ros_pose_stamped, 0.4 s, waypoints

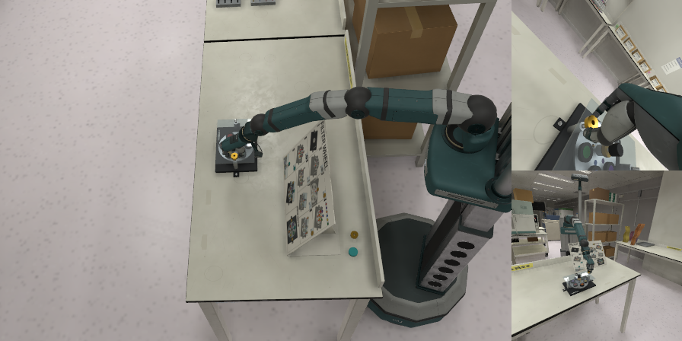R 820 112 1001, 3 -10 -99, 96 27 0, 12, tips 15 27 124, 15 63 126, 7 44 63. Base. Camera 341 1030 2565, 21 -48 -85, -95 -31 -6
pose: {position: {x: 0.8204, y: 0.1118, z: 1.0013}, orientation: {x: 0.602, y: 0.797, z: -0.031, w: 0.044}}
gripper: {position: 0.0123}
thumb: {thumb_x: 0.0150, thumb_y: 0.0265, thumb_z: 0.1243}
index: {index_x: 0.0151, index_y: 0.0634, index_z: 0.1256}
middle: {middle_x: 0.0068, middle_y: 0.0443, middle_z: 0.0632}
base: {forward: 0.0000, left: 0.0000, turn_left: 0.000}

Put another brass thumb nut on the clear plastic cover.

pose: {position: {x: 0.8217, y: 0.1091, z: 0.9996}, orientation: {x: 0.605, y: 0.794, z: -0.032, w: 0.044}}
gripper: {position: 0.0000}
thumb: {thumb_x: 0.0151, thumb_y: 0.0350, thumb_z: 0.1224}
index: {index_x: 0.0161, index_y: 0.0546, index_z: 0.1234}
middle: {middle_x: 0.0068, middle_y: 0.0443, middle_z: 0.0631}
base: {forward: -0.0001, left: 0.0000, turn_left: 0.000}
